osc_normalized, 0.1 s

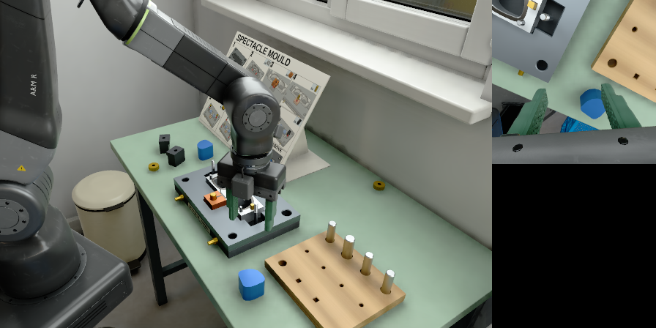R 313 -316 108, 0 0 -100, 15 -99 0, 61. Camera -166 -630 611, 69 47 -56, 56 -83 0

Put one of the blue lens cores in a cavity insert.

[-0.084, -0.056, -0.007, 0.002, -0.003, -0.244, -0.11]
